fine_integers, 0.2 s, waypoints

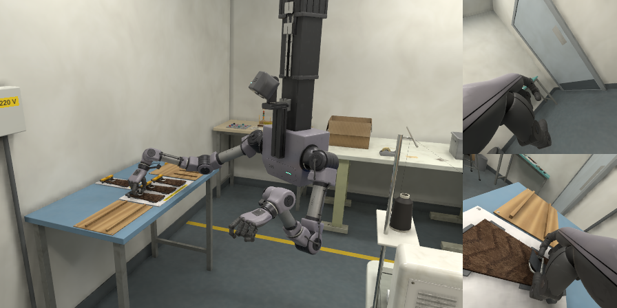R 588 -579 11, 3 1 -100, 90 43 3, 19, tips 15 22 109, 23 68 109, 5 45 63, -12 43 56, -28 40 51. L 549 301 132, 47 0 -88, -88 0 -47, 23, tips 15 -20 108, 23 -72 109, 5 -44 74, -11 -40 66, -27 -37 60. Base. Camera 1217 1189 773, -55 -78 -28, -82 57 1
58807,-57938,1081,16713,26376,451,1933,1463,2228,10890,2283,6808,10907,500,4514,6258,-1174,4256,5614,-2779,4038,5091,54859,30135,13172,-19489,19468,-4872,2300,1519,-1996,10811,2320,-7213,10939,500,-4379,7404,-1128,-3984,6613,-2700,-3744,5971,0,0,0

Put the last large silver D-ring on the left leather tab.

58887,-58090,982,16797,26499,591,427,1599,2685,10722,2285,6250,10667,500,4518,6292,-1156,4219,5691,-2748,4000,5130,54841,30134,13168,-19490,19472,-4872,2316,1490,-2010,10838,2323,-7216,10935,500,-4380,7414,-1156,-3981,6554,-2721,-3734,5972,-9,-1,0
